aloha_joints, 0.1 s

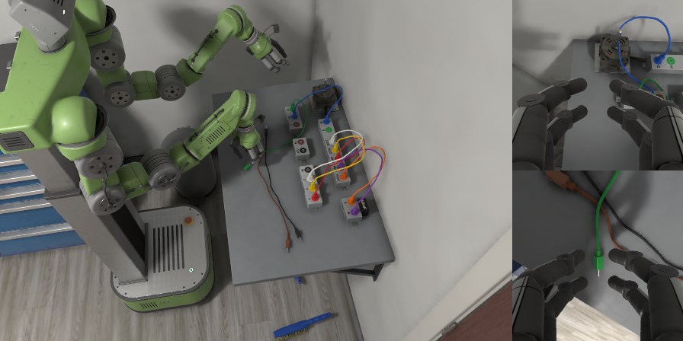R joints -24 -13 80 48 64 -153 137, 467 -22 63, 0 0 -100, 66 -75 0, 25, tips 18 -21 147, 18 20 147, -18 20 147, -18 -20 147. L joints 11 -4 69 68 46 -118 122, 634 272 195, 61 0 -79, 0 -100 0, 24, tips 18 20 147, 18 -20 147, -18 -20 147, -18 20 147. Torso joints 682. Base. Camera 440 -899 1246, 3 56 -82, 99 -14 -6
[0.185, -0.066, 1.202, 1.188, 0.805, -2.052, 2.125, 0.19, 0.018, 0.020, 0.147, 0.018, -0.020, 0.147, -0.018, -0.020, 0.147, -0.018, 0.020, 0.147, -0.427, -0.229, 1.391, 0.841, 1.117, -2.664, 2.389, 0.20, 0.018, -0.021, 0.147, 0.018, 0.020, 0.147, -0.018, 0.020, 0.147, -0.018, -0.020, 0.147, 0.682, 0.000, 0.000, 0.000]

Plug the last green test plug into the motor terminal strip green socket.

[0.185, -0.090, 1.248, 1.148, 0.791, -2.026, 2.109, 0.20, 0.018, 0.020, 0.147, 0.018, -0.021, 0.147, -0.018, -0.020, 0.147, -0.018, 0.020, 0.147, -0.433, -0.169, 1.239, 0.904, 1.063, -2.600, 2.228, 0.20, 0.018, -0.021, 0.147, 0.018, 0.020, 0.147, -0.018, 0.020, 0.147, -0.018, -0.020, 0.147, 0.682, 0.000, 0.000, 0.000]
